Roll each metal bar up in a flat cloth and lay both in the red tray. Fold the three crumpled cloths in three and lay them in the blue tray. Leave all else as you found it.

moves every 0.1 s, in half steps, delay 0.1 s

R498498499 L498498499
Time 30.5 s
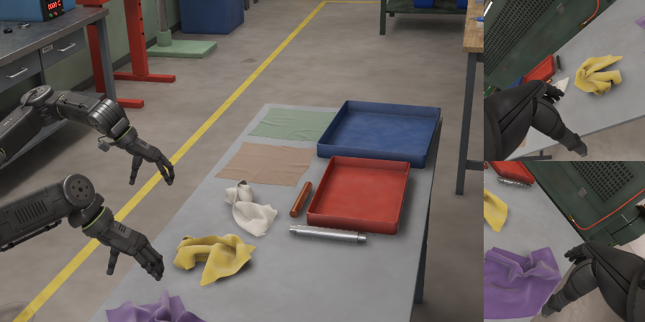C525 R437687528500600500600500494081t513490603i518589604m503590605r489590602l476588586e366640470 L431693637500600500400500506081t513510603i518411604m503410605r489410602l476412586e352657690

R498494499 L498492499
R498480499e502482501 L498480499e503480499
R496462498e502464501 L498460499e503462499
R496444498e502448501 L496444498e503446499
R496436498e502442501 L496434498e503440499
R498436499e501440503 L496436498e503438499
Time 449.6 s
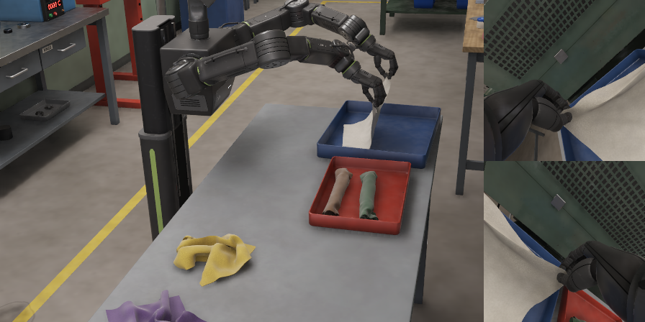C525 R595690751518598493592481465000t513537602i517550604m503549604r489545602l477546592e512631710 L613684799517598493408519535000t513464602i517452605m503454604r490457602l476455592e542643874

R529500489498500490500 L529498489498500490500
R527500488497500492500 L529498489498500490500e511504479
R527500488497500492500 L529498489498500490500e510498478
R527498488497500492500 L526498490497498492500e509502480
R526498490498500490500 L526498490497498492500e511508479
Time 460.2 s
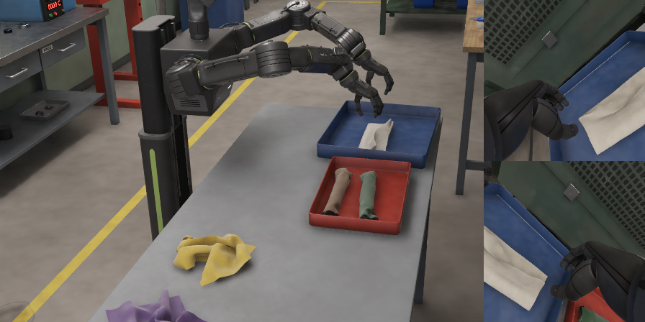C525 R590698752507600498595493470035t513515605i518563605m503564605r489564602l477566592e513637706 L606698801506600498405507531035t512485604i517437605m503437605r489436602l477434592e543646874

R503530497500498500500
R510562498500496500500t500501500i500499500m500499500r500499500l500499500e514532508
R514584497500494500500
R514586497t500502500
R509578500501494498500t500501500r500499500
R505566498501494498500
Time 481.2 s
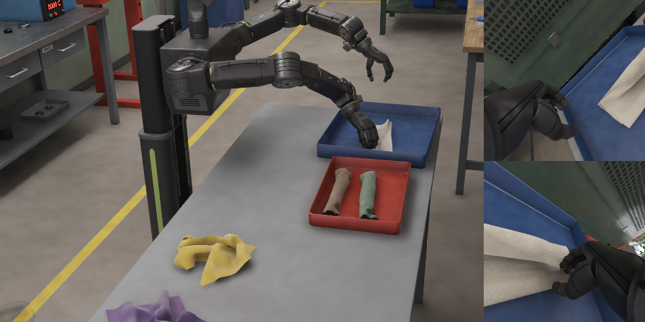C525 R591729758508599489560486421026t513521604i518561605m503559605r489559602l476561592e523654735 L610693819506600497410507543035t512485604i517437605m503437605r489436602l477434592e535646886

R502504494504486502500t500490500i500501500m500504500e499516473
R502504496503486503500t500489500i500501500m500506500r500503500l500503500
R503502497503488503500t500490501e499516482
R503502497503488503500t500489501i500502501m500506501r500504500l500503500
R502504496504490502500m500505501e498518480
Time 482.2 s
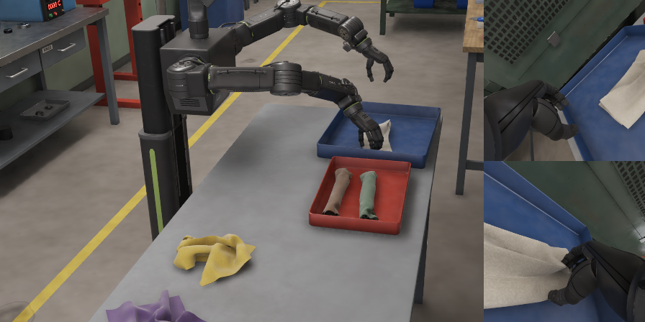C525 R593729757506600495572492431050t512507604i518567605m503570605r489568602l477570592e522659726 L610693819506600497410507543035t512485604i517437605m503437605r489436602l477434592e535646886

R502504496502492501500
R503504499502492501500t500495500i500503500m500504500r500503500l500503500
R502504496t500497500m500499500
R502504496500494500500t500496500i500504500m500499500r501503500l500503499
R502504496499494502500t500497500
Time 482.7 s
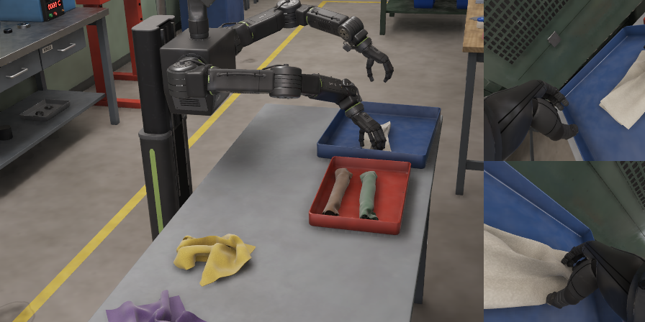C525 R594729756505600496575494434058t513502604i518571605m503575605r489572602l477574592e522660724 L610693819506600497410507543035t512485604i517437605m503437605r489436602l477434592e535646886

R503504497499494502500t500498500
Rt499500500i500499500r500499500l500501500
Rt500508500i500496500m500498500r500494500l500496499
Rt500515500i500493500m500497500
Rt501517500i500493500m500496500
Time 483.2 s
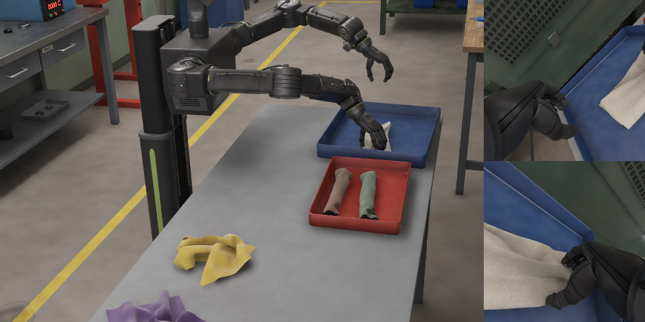C525 R595729756504600496577495436057t513502604i518571605m503573605r490570603l477571592e522660723 L610693819506600497410507543035t512485604i517437605m503437605r489436602l477434592e535646886

Ri500494500m500495500r500496500l500498500
R498502499501500498500t500507500i500495500m500495500r500495500l500495500
Ri500496500m500495500r500493500l500493500
Rt500501500i500497500m500495500r500494500l500493500
Ri500497500r500495500l500495500
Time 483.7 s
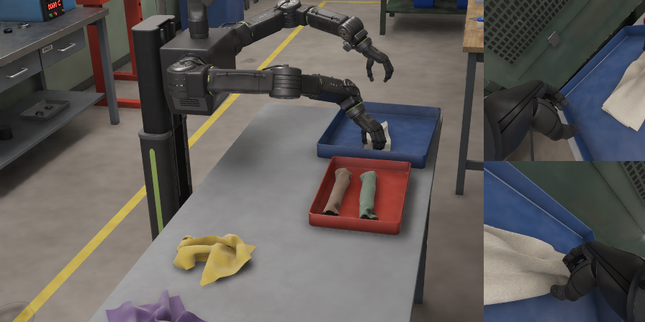C525 R595729756504600497577495436037t513516604i518563605m503566605r490562603l477563591e522660723 L610693819506600497410507543035t512485604i517437605m503437605r489436602l477434592e535646886

Rm500497500r500496500
Rm500498500l500497500
Rm500498500r500497500
Ri500499500
R498496499t500499500i500501500m500500501r499501500l500502500
R498488499m500501500r500505500l500504500
R498478499t500497500i500505500m500504500r500510500l500509500
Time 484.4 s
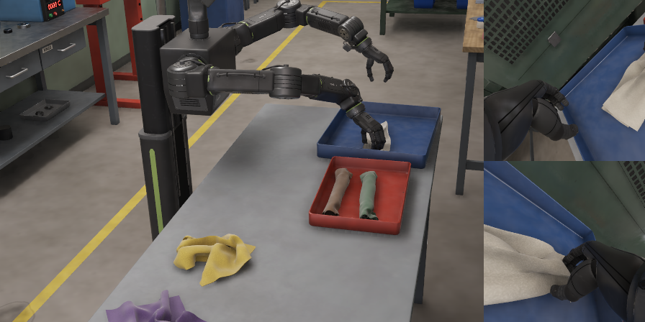C525 R595729756504600497577495436034t513516604i518561605m503562605r490556603l477558592e522660723 L610693819506600497410507543035t512485604i517437605m503437605r489436602l477434592e535646886

R496468498500498500500t500497500i500505500m500504500r500509500l500508500
R494462498500492500500l500506500
R494458498500484500500l500503500
R493452495500478500500 L496498494500498500500
R491448492500476500500 L494500489500494500500
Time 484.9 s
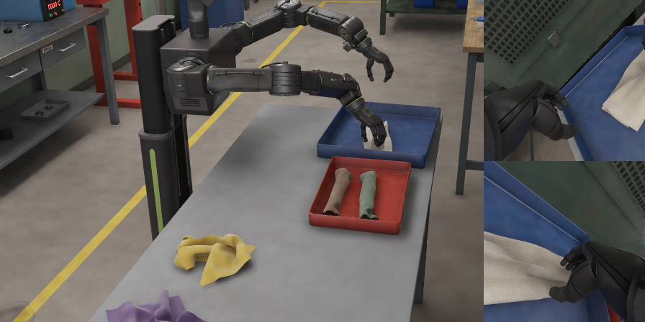C525 R595723756505600497579494439041t513512604i518566605m503566605r489567603l477568592e521657721 L610693819506600497410507543035t512485604i517437605m503437605r489436602l477434592e535646886

R487442490499474497500 L492504477500490500500
R485440489501474498500e483458460 L490508467501488498500
R482434486500474500500e479454458 L487512455500488500500
R481428483500474500500e477454457 L484516445500488500500
R479424482500474500500e473456456 L483518438500488500500
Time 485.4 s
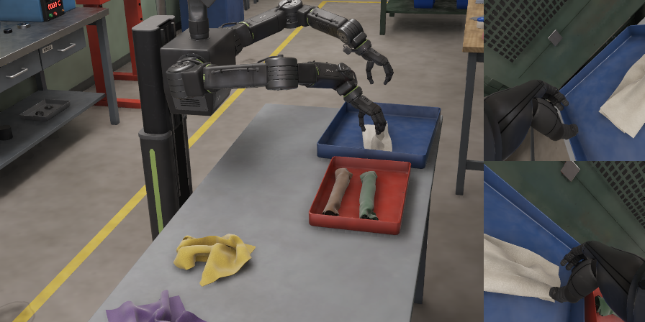C525 R593712754506600497589493455042t513512604i518566605m503566605r489567603l477569592e518649712 L609695815507600497408507538035t512485604i517437605m503437605r489436602l477434592e537646884

R477422482500474500500e472460455 L481518433501488498500
R482438486500480500500e477466468 L484514447
Re486484481 L488508467
L495502487500498500500
L497500497
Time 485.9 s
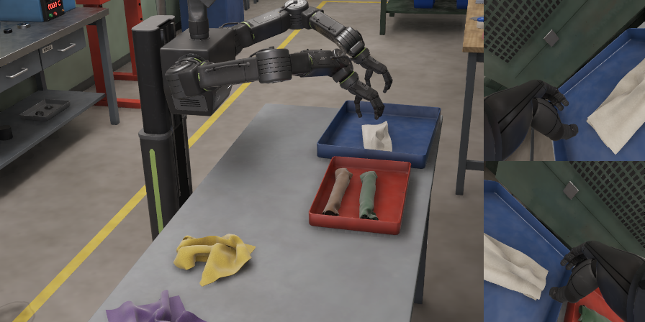C525 R589699751507600498595493469042t513512604i518566605m503566605r489567603l477569592e513641704 L606698804507600498405507531035t512485604i517437605m503437605r489436602l477434592e541645876

hold
hold
R496498498 L491530490500494500500t500501500i500499500m500499500r500499500
L487560484499490502500l500499500
L485582478501486503500m500499500e519524471
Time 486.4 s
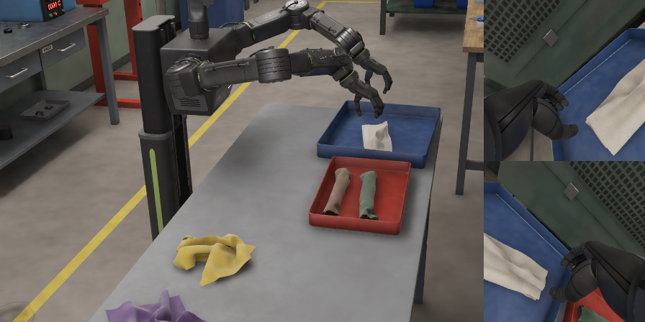C525 R589698751506600498595493470042t513512604i518566605m503566605r489567603l477569592e513641704 L606699803507600498405507530036t512485604i517437605m503437605r489436602l477434592e542646876

L486586477501486503500t500501500i500499500m500499500r500499500
L485582478501486503500l500499500
L488574482501484503500t500502500i500498500m500499500r500499500l500499500
L490564487501484503500m500499500r500499500
L491556490501486503500
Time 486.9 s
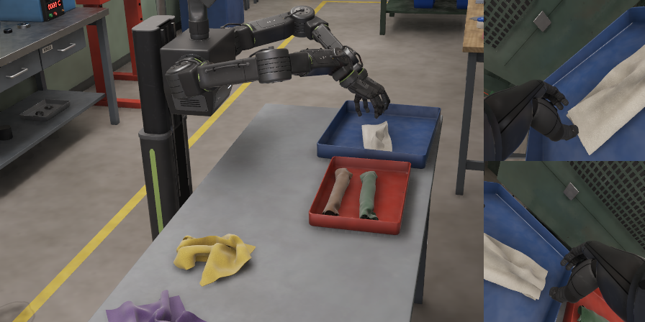C525 R589698751506600498595493469042t513512604i518566605m503566605r489567603l477569592e513641704 L604716799505600499402505520038t512486604i518435605m503435605r489435602l477433592e546652870

L494546493500490500500
L495540496
L496534498500498500500
L497530501
L497524501e504508491
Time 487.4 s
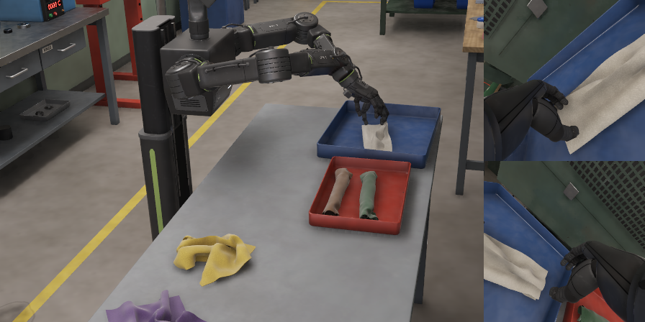C525 R589698751506600498595493469042t513512604i518566605m503566605r489567603l477569592e513641704 L603726798504600500401504514040t512487604i518434605m503434605r489434602l477433592e548657866

L498516499
L499508497500502500500
L501504498500506500500
L505502498500508500500
L510502498500508500500
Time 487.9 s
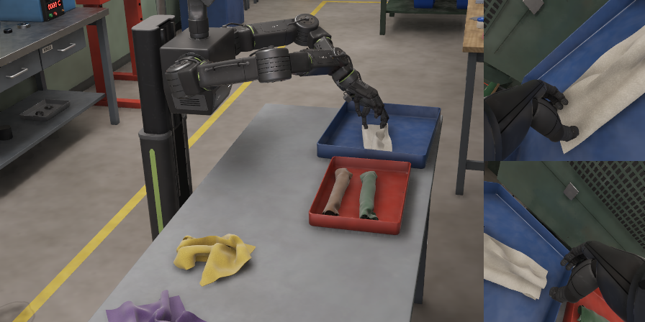C525 R589698751507600498595493469042t513512604i518566605m503566605r489567603l477569592e513640704 L603729798503600500401503515041t512487604i518434605m503435605r489434602l477433592e548658865

L514502497500508500500t501499500
L515502496500510500500
L517502496500510500500
L518500495499510497500
L519500495499508497500
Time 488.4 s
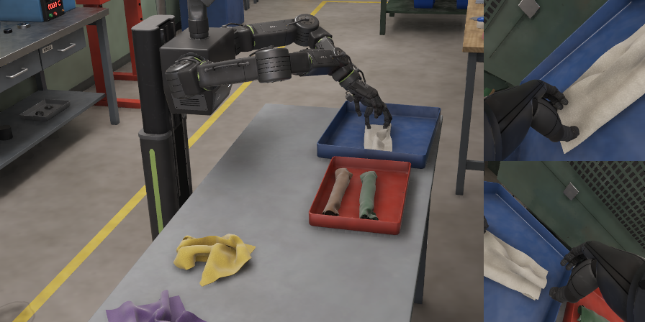C525 R589698751507600498595493469042t513512604i518566605m503566605r489567603l477569592e513640704 L606729797503600499402503521041t512488604i518434605m503435605r489434602l477433592e548658865

L518502495500508500500t501498501
L517502496500508500500m500499501
L514502497500508500500
L512502498501508498500
L508500497501508498500
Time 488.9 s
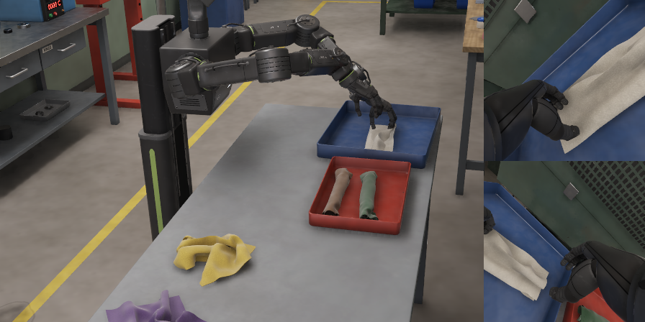C525 R589698751507600498595493469042t513512604i518566605m503566605r489567603l477569592e513640704 L610729796503600499404503526041t513487605i518434605m503435605r489434602l477433592e549658863

L503494497
L501484498498504499500t500498499m500499500
L498470499
L497456501t500500499
L495446502t499502500m500500499e495468507
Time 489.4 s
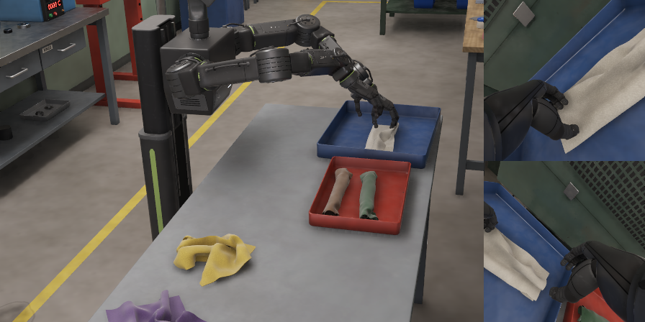C525 R590698751506600498595493469042t513512604i518566605m503566605r489567603l477569592e513640704 L611727796503600499405504530039t513485605i518434605m503434606r489434602l477433592e549658864

L494442504501500498500e494466508
L491438507
L485432509499500497500
L481428514499500497500
L478420516499500497500
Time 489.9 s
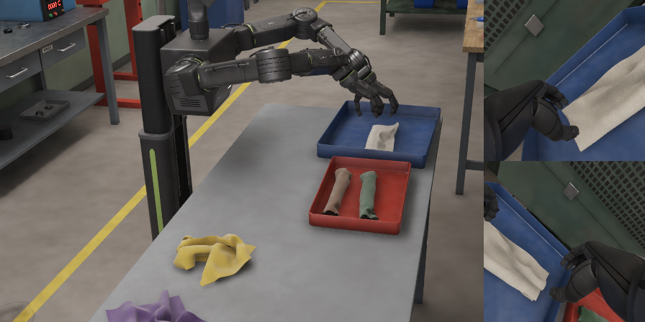C525 R589698751506600498595493469042t513512604i518566605m503566605r489567603l477569592e513641704 L610716797505600499405505530041t512487604i518434605m503434605r489434602l477433592e547651867

L474414519499500497500
L474414519e478462532
L478436515501500498500
hold
hold
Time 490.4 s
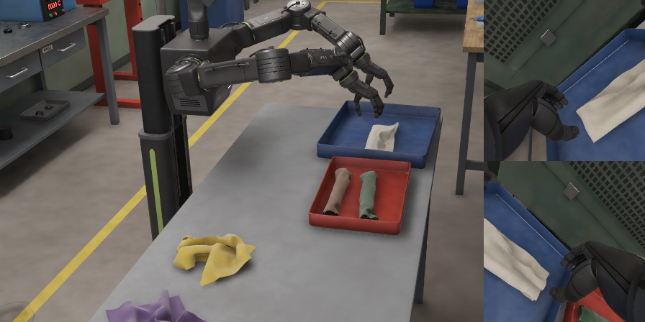C525 R589698751506600498595493469042t513512604i518566605m503566605r489567603l477569592e513641704 L606700801507600498405507530041t512487604i518434605m503434605r489434602l477433592e543645874

hold
L498498499
hold
B500499500
B498495500
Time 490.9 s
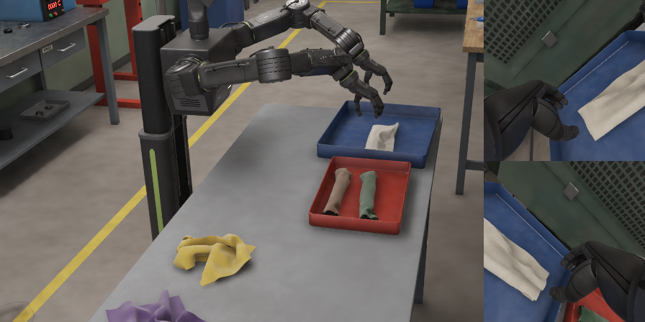C525 R589698751506600498595493469042t513512604i518566605m503566605r489567603l477569592e513641704 L605698801507600498405507530041t512487604i518434605m503434605r489434602l477433592e542644874

B496490500
B495484500
B493478499
B491472499
B489467499
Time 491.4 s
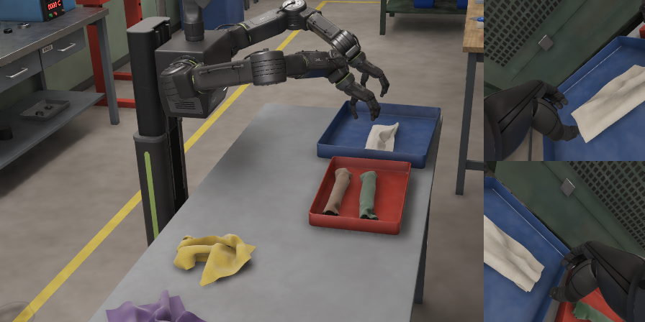C525 R585698744506600498595493469042t513512604i518566605m503566605r489567603l477569592e509641698 L601698794507600498405507530041t512487604i518434605m503434605r489434602l477433592e539644868

B488463499
B486458499
B485453499
B484449499
B482445499
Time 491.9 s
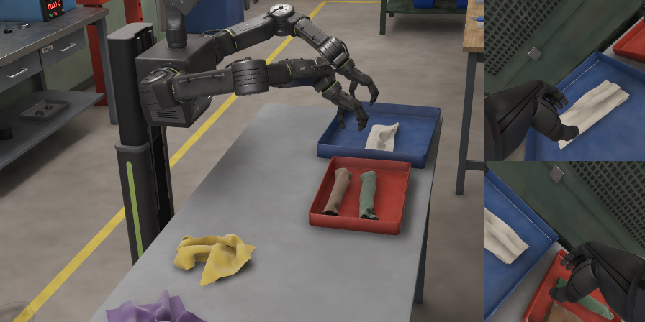C525 R571698725506600498595493469042t513512604i518566605m503566605r489567603l477569592e496641680 L587698774507600498405507531041t512487604i518434605m503434605r489434602l477433592e526644850

B481442499
B480439499
B479436498
L498498499 B478433498
B478431498
